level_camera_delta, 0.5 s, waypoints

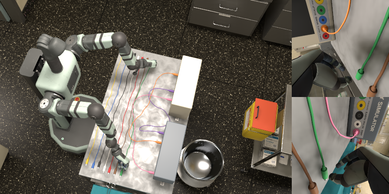R -97 1986 334, -17 72 -68, 97 -1 -25, 9, tips 13 25 105, 13 55 105, 5 37 62, -8 34 55. L 96 1977 1084, 17 71 69, -97 -1 25, 9, tips 13 -24 105, 13 -54 105, 6 -37 62, -8 -34 55. Base. Camera 2026, 2 92 38, 100 -2 0

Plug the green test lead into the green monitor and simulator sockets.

R497528503500500500499t500500499i500500500m500499500r500500499 L490539499500521500501t500500500i500500500m500500500r500500500 B500500500
